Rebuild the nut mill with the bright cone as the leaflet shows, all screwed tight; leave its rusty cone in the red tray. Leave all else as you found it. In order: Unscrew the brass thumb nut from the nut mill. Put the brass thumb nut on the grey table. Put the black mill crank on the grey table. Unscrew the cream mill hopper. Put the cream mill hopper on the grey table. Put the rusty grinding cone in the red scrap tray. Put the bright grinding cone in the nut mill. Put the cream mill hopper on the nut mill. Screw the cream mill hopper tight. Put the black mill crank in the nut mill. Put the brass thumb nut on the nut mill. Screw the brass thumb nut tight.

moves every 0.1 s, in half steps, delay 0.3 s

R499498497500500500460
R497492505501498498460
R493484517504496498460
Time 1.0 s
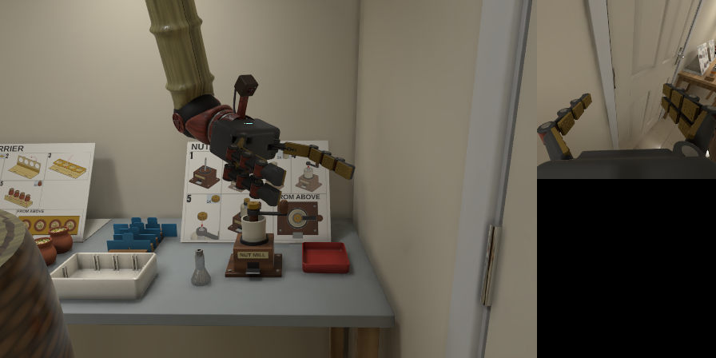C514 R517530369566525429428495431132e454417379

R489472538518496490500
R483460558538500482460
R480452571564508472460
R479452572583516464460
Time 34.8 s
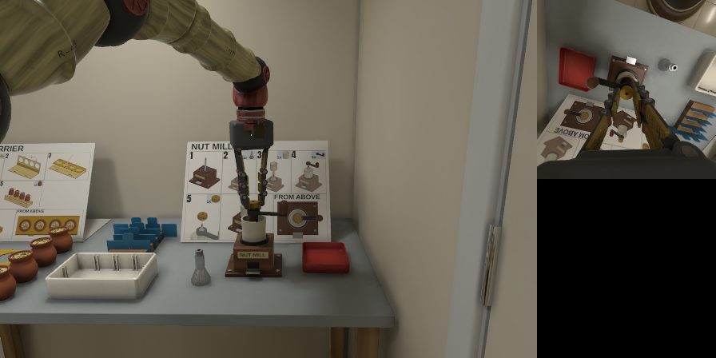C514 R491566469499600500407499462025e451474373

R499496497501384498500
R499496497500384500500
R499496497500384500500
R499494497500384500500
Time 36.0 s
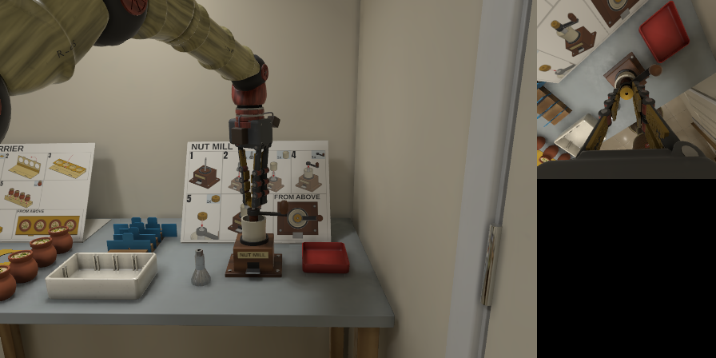C514 R490565469500600499579499439025e451474374

R499482497
R499472494500504500500
R490476482502514501500
R479494467502528501500
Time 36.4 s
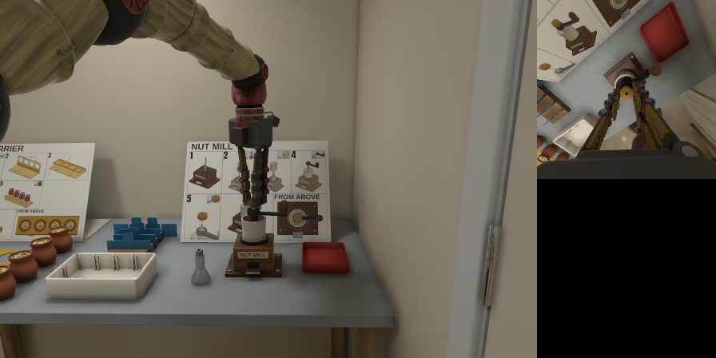C514 R490564469500600499580499439025e451473373

R469520453500556500500
R463540447500584500500
R461558446500602500500
R462562449499608502500
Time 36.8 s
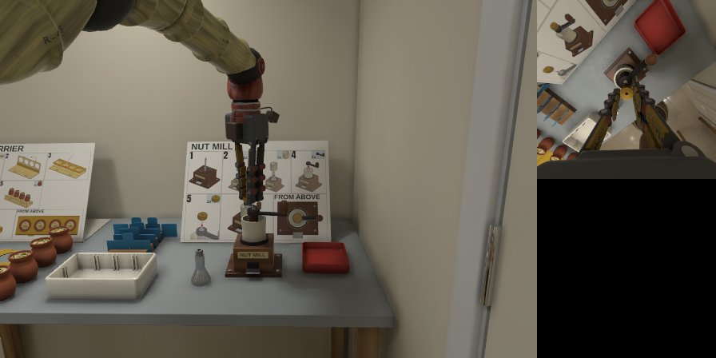C514 R487563464500600500565500424025e448468368

R465564451499610502500
R467566452499610502500
R469570453500610500500
R469570456500608500500
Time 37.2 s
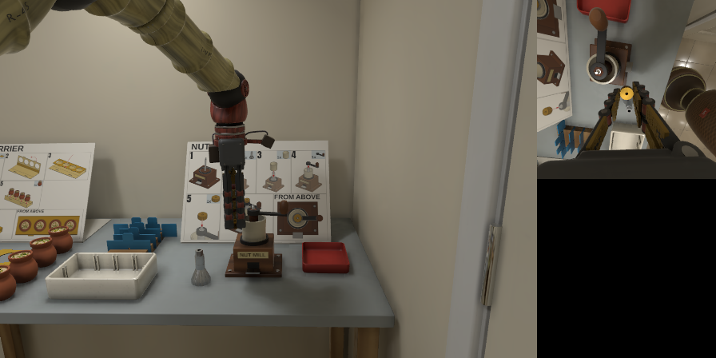C514 R480575454500600500505500400025e445465364

R473572461500598500500
R479570467502582501500
R488556478502550501500
R495538490500522500500
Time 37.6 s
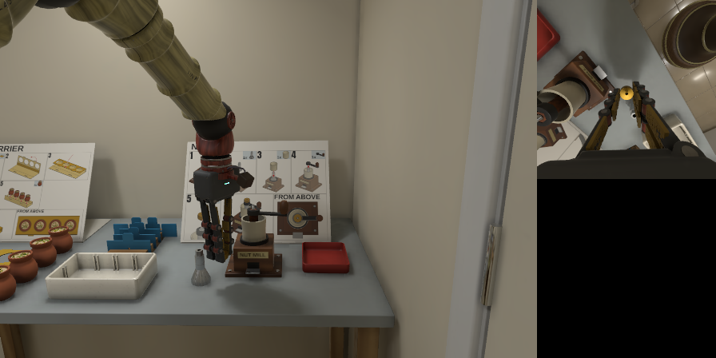C514 R473590446500600500434500425025e443465361

R499516497499506502500
Re502518504
hold
R501496496
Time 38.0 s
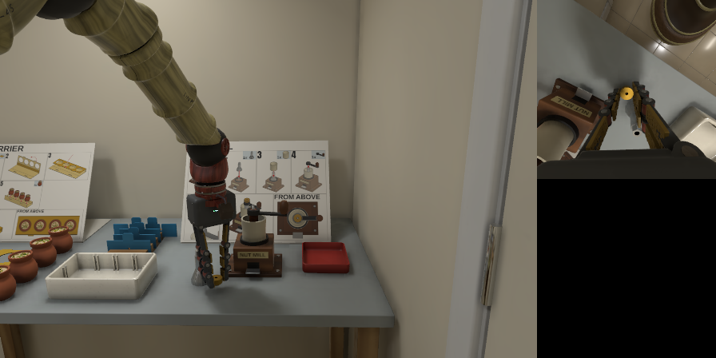C514 R470601442500600499414500449025e443468363

hold
hold
hold
R501502498
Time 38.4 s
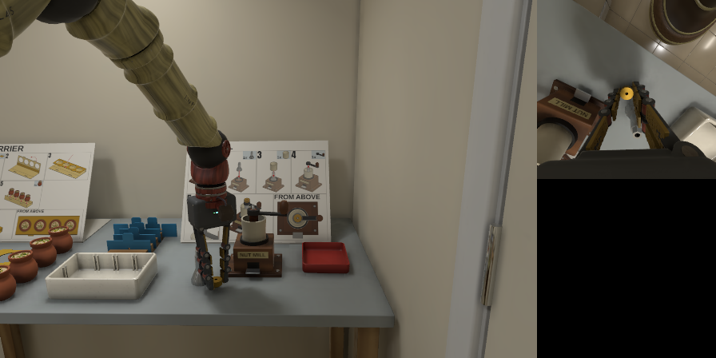C514 R470601442500600499414499449025e443469363

R501508498
R501512498
R501510498
hold
hold
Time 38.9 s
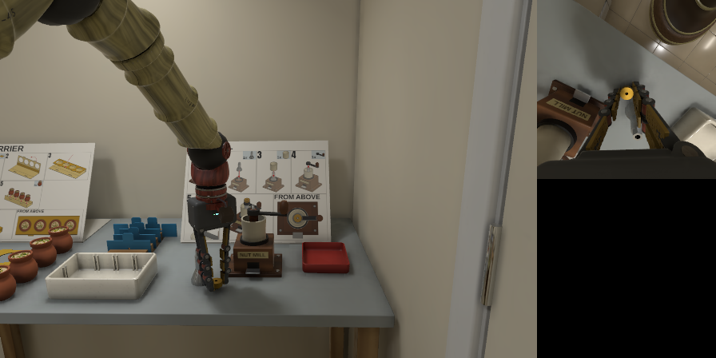C514 R471602442500600499414499449025e443469363

hold
R499500497500500500516
hold
hold
hold
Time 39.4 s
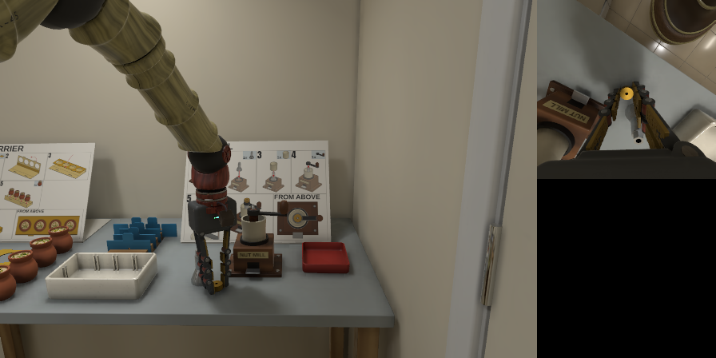C514 R471604442500600499414499449025e443470364

hold
hold
hold
hold
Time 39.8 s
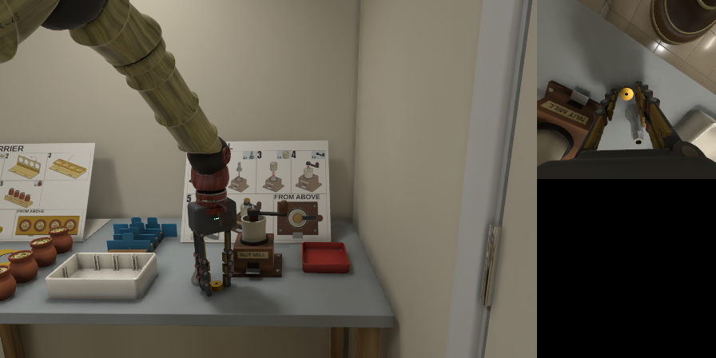C514 R470604442500600499414499449040e443470364

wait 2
R502482497500500500505
R501464498500504500500
R503434499501520498500
R502412501500542500500
R506394506500572500500
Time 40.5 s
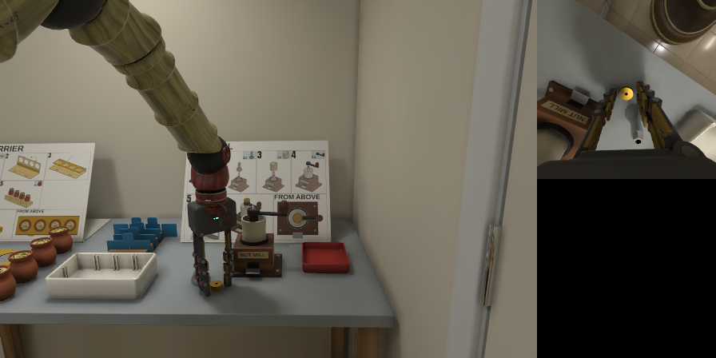C514 R470604442500600499414499449041e443470364

R511394509500596500500
R517394518500608500500
R521398523500608500500
R527404535500608500500
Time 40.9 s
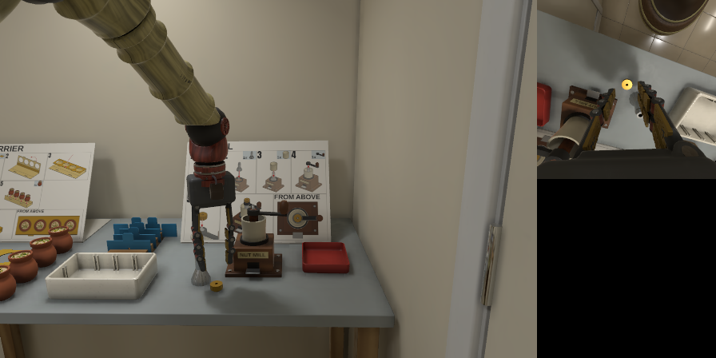C514 R471587443500600500403500476046e441463358

R535416545500608500500
R546432557501608503500
R554454567502608501500
R558488572500604500500
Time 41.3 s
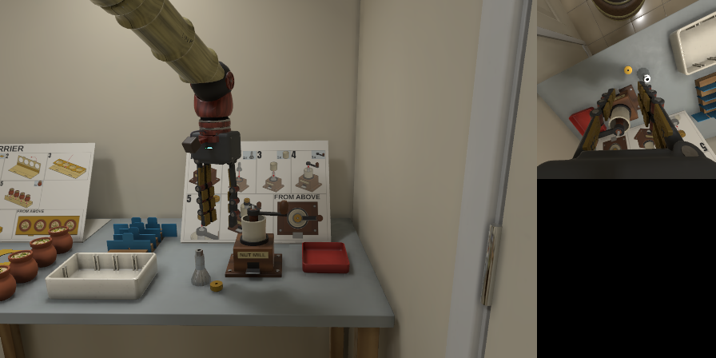C514 R475567448501600500413501550046e441460356

R555522569500594500500
R539552550500564500500
R522562524503530499500
R507552504503510499500
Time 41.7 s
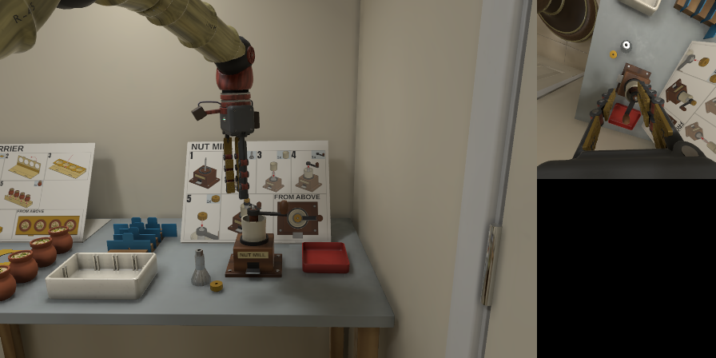C514 R485557462500600499472501596046e447466366

R501532496503502499474
R499514497
hold
hold
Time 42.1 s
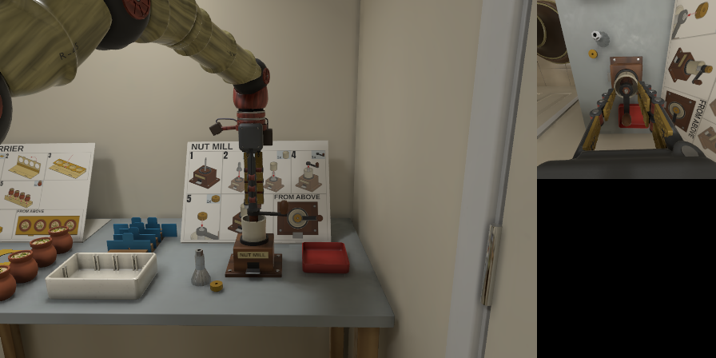C514 R491568469500600499502501600046e451475374

R501500498
hold
hold
hold
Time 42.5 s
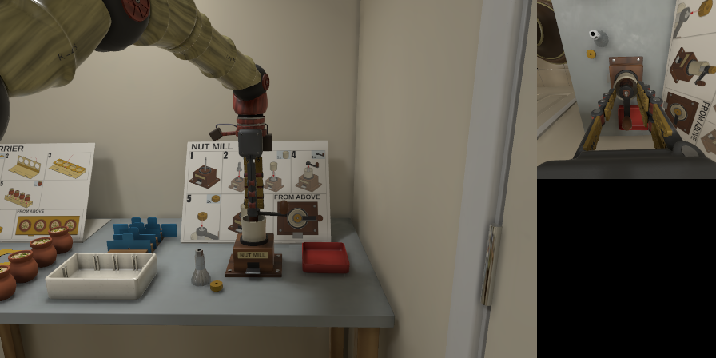C514 R491570469500600500502500600040e451475374

hold
hold
R501496498501500498490
hold
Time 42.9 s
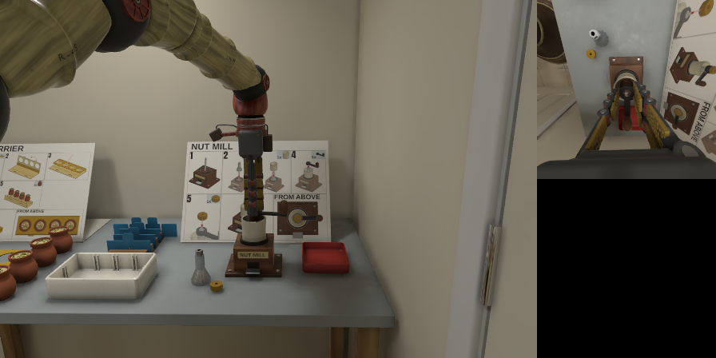C514 R491570469500600500502500600028e452476374

hold
hold
hold
hold
R501484498
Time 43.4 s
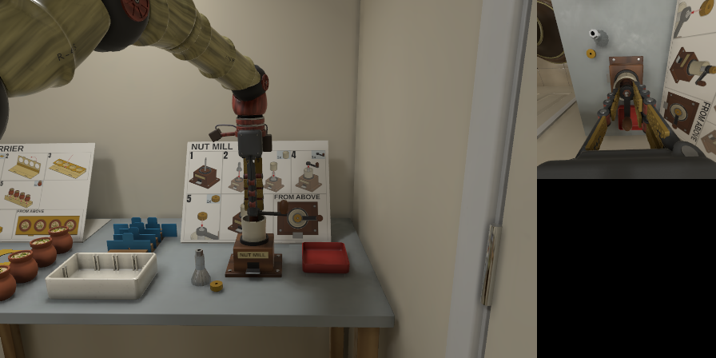C514 R491570469500600500502500600027e451476374

R501470498
R502452497
R507446490
R518466469500504500500
R531498449
